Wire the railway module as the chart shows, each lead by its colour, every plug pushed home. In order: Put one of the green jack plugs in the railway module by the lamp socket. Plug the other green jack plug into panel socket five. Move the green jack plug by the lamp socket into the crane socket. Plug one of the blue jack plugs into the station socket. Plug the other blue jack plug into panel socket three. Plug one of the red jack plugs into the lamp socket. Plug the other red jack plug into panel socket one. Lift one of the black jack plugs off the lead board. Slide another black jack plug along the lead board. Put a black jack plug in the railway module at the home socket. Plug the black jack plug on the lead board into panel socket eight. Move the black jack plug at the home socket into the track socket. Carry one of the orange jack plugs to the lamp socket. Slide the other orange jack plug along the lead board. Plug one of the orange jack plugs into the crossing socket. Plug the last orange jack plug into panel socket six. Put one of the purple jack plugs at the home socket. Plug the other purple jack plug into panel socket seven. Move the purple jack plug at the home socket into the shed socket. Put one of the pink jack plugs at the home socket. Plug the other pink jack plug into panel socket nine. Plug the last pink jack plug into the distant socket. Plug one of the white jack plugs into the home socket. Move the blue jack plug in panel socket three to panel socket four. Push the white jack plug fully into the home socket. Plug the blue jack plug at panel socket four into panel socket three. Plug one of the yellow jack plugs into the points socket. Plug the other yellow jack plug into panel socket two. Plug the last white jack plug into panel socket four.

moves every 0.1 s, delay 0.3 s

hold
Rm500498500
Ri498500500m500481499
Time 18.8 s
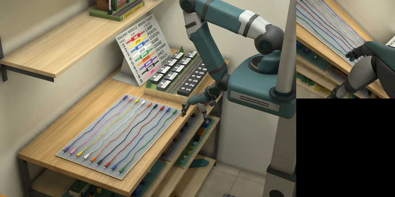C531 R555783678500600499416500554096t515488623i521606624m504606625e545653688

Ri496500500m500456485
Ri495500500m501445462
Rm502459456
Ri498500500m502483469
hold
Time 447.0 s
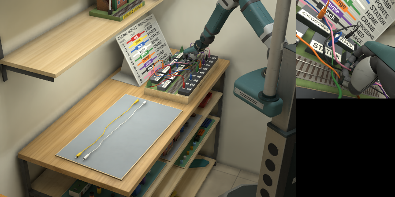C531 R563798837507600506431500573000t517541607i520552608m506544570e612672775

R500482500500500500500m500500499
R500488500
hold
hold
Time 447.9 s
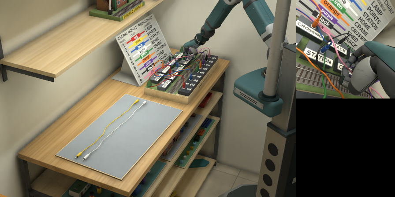C531 R563790837507600506431500573000t517541607i520552608m506544568e615668771

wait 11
R497492500498505503500
R493485500496509506500
R489482499495510507500
R488485499494510506500
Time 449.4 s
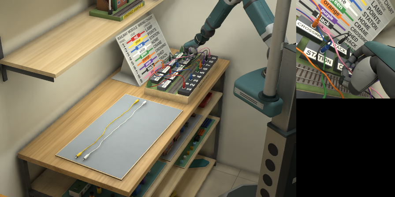C531 R563789837505600505433500574000t517541607i520552608m506544568e615667771

R486487500495509506500
R485489500496507506500
R484492499497506506500
R483493499497506505500
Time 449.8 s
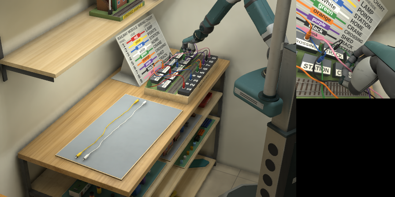C531 R559783836497600498443500582000t517541607i520552608m506544568e616665768

R483493500497506505500
R484494500497505505500
R489496499498503503500
hold
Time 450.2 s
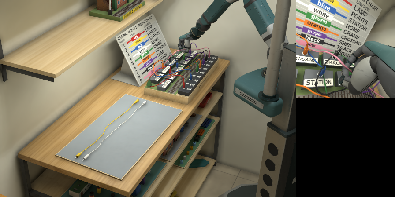C531 R552779836489599494451500587000t517541607i520552608m506544568e614665768

hold
hold
hold
hold
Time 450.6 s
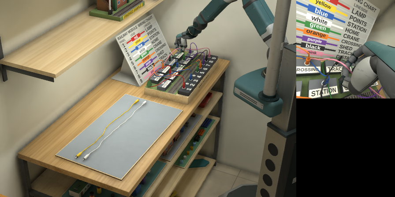C531 R548778836485599492454500589000t517541607i520552608m506544568e613666767

hold
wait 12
R492497501500499500500
R483494502500498500500
R478492502500498500500
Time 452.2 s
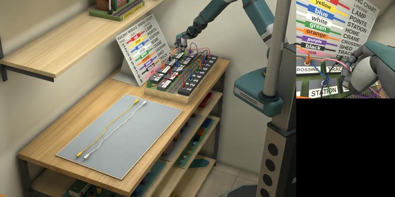C531 R548778836485599492454500589000t517541607i520552608m506544568e613666767

R478492502500498500500
R479491502500497500500
R479490502
R482488501500498501500
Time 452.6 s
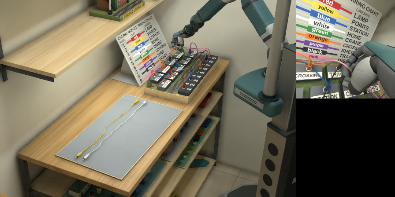C531 R540775837485598491451500587000t517541607i520552608m506544568e611667767

R486486501
R490484502500499500500
R493483502500499500500
R495483502
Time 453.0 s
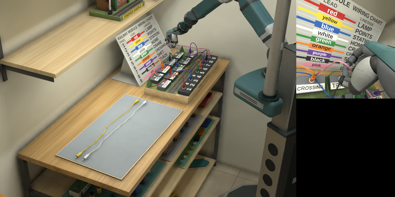C531 R533771837485598491449500586000t517541607i520552608m506544568e608668767

R496482502
R496481502
R496483502
R498489501
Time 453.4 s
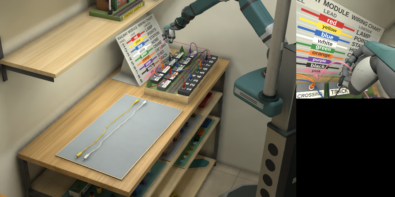C531 R530764838485598491448500586000t517541607i520552608m506544568e609667766

hold
hold
hold
hold
